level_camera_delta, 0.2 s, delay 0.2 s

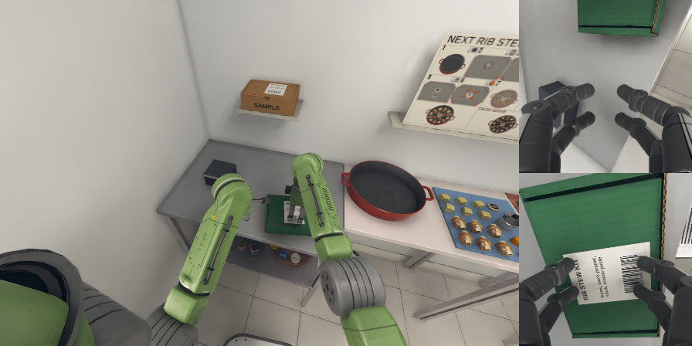R 141 664 445, 0 100 8, -21 8 -98, 68, tips 18 -41 147, 18 42 146, -18 41 146, -18 -40 147. L -58 587 414, 2 87 50, -4 50 -86, 24, tips 18 20 146, 18 -20 146, -18 -20 147, -18 19 146. Base. Camera 750, 0 72 69, 100 0 0

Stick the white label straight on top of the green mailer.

R501489501500500500498t500500500i500498501m500500500r500500500 L500501501500500500501t500500500i500500500m500500500r500500500 B500500500
